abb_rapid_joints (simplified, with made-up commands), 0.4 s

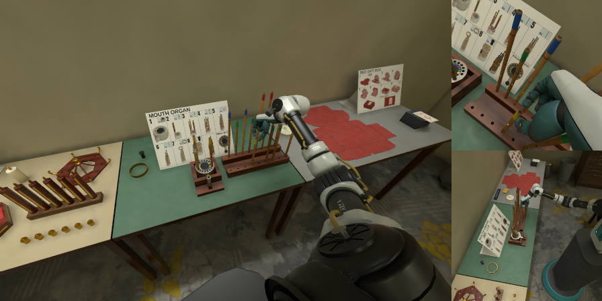R joints 27 48 77 62 -73 -4, 525 -505 233, 1 26 -97, 100 -3 0, 10, tips 15 30 124, 15 65 125, 7 43 74, -10 40 66, -21 39 60. Torso joints 456. Base. Head -32 44. Camera 60 -50 762, 61 -38 -70, -53 -85 0
MoveAbsJ [27.1,48.4,76.6,62.5,-72.7,-3.8], v10, fine, tool0;
g_MoveTo 9.5;
Set_thumb [15.0,29.5,124.3];
Set_index [15.3,64.7,125.4];
Set_middle [6.7,43.4,73.6];
Set_ring [-9.8,40.1,66.0];
Set_little [-20.9,38.9,59.6];
Set_torso [456.0];
Set_base [0.0,0.0,0.0];
Set_head [-32.0,44.1];

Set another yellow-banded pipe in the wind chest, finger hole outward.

MoveAbsJ [26.3,47.3,76.0,61.7,-71.3,-4.4], v40, fine, tool0;
g_MoveTo 0.0;
Set_thumb [15.0,36.3,124.3];
Set_index [16.3,57.3,125.6];
Set_middle [6.7,43.5,73.8];
Set_ring [-9.8,39.9,65.3];
Set_little [-20.6,39.0,59.7];
Set_base [0.1,-0.1,0.0];
